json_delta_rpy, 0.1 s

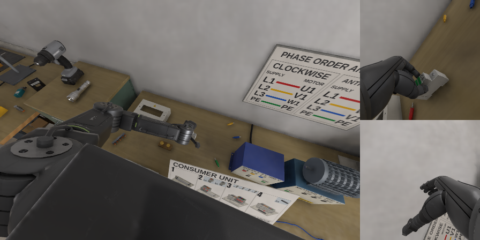R 448 -382 1493, 85 52 8, 53 -84 -15, 81, tips 13 -10 103, 18 89 104, 3 89 105, -11 90 102, -24 88 86. L 452 102 846, 7 14 -99, -99 14 -5, 4, tips 13 -29 104, 13 -53 105, 6 -38 53, -8 -35 47, -18 -35 43. Base. Head 22 58. Camera 117 24 1516, 49 20 -85, 38 -93 0

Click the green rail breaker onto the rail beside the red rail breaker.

{"left": {"grip": 0.00}}
